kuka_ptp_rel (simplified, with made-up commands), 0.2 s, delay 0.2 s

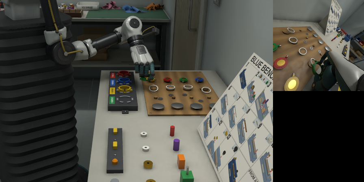R joints 1 6 102 -32 -104 93, 346 -369 42, 5 -1 -100, -17 -99 0, 27, tips 16 19 106, 17 77 107, 6 44 65, -10 43 57, -22 41 52. Torso joints 457. Base. Camera -411 -1452 551, 50 77 -39, 84 -54 2

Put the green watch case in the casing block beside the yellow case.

PTP_REL {A1 -9.76, A2 7.87, A3 6.65, A4 7.18, A5 1.39, A6 6.61}
GRIP(11.7)
